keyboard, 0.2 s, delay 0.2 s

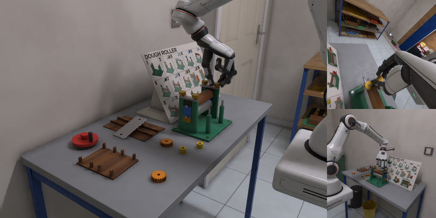R 213 328 1096, 0 100 0, 100 0 4, 17, tips 16 47 176, 35 82 177, 9 87 178, -14 61 80, -31 59 72. Base. Camera 496, 0 38 93, 100 -1 0

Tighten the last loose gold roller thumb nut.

> f1 s1 z10 thumb 2 -5 0 index -1 8 0 middle 0 4 0 ring 0 -1 2 little -1 0 3
